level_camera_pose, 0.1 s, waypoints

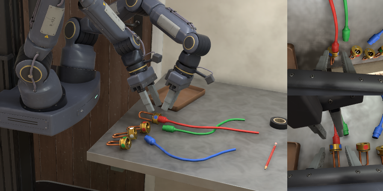R 61 643 1449, 44 87 -22, -43 -1 -90, 49. L 105 634 1433, -35 93 -4, -42 -20 -88, 31. Camera 1527, 2 39 92, 100 -4 0
R515661612544587478457499410049 L526659608465593496458480412031

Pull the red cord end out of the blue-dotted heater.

R515660612 L526658609
